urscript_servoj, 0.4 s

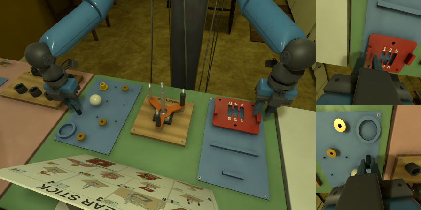R joints 18 4 76 0 -80 -28, 430 -329 53, 0 0 -100, 17 -99 0, 17. L joints 28 -15 97 0 -81 -28, 299 333 61, 0 0 -100, 0 -100 0, 26. Torso joints 830. Base. Camera 738 123 558, -59 -22 -77, -28 96 -6
servoj([0.3106, 0.0705, 1.3210, -0.0036, -1.3932, -0.4810]) # right
rq_move(210) # right
servoj([0.4910, -0.2695, 1.6893, -0.0035, -1.4166, -0.4920]) # left
rq_move(183) # left
set_torso([0.830])
set_base([0.000, 0.000, 0.0000])

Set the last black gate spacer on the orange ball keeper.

servoj([0.3018, 0.0428, 1.4379, -0.0037, -1.4813, -0.4594]) # right
rq_move(232) # right
servoj([0.4922, -0.2698, 1.6896, -0.0032, -1.4163, -0.4933]) # left
